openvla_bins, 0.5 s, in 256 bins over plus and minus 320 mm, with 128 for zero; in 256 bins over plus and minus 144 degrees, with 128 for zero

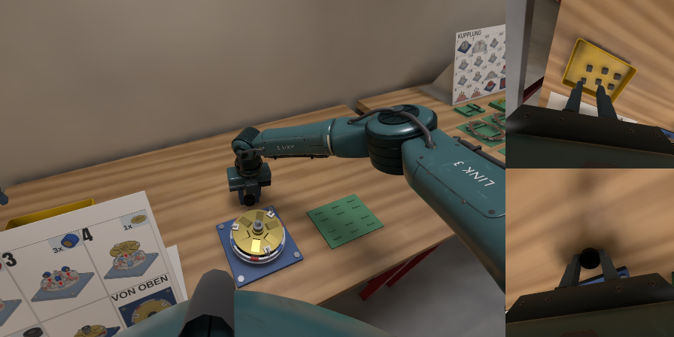R -10 89 692, 0 70 71, 98 -14 14, 34. L -548 70 493, -1 69 72, 83 -40 39, 26. Base. Head -8 45. Camera 566, 0 -70 -71

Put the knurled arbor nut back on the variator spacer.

128 116 116 128 128 128 0 128 128 128 128 128 128 60 128 128 128 128 128
